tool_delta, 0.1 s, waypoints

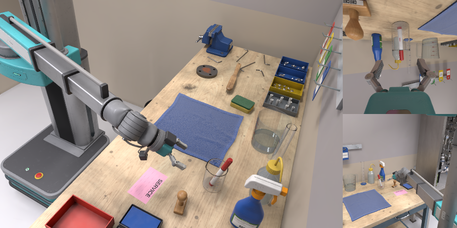R 86 641 538, 82 57 -8, 9 1 100, 70. Camera 767, 4 65 76, 100 -7 0

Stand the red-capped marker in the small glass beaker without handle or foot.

done
